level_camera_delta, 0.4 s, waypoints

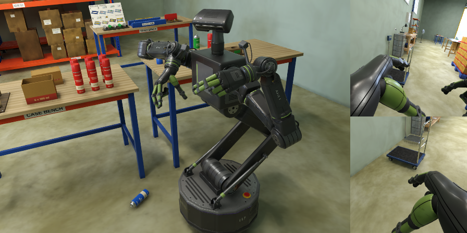R -39 457 1016, 29 83 -47, -85 -1 -53, 96, tips 15 -12 123, 23 106 124, 6 106 125, -10 40 67, -21 39 60. L 78 377 918, -79 57 24, 50 36 79, 96, tips 15 12 123, 23 -106 124, 6 -106 125, -10 -40 66, -21 -39 59. Base. Camera 1472, -3 46 89, 100 6 0

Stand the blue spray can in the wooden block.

R498501499500500500500t500500500i500500500m500500500r500500500l500500500 L498501499500500500500t500500500i500500500m500500500l500500500 B579525499
